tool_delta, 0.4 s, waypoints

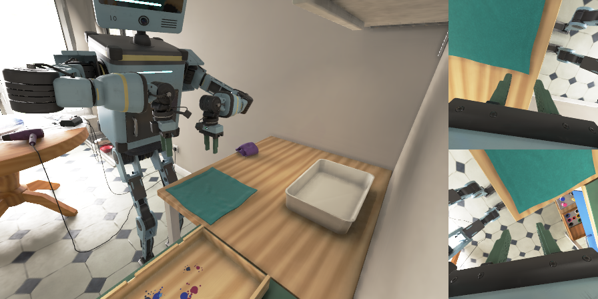R -205 323 695, 0 100 0, 52 0 -86, 48. L -50 391 864, 2 100 -1, -72 2 69, 42. Base. Camera 510, 1 41 91, 100 -2 0

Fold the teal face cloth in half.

R512487563500500470496 L501500499500501499503 B500500500
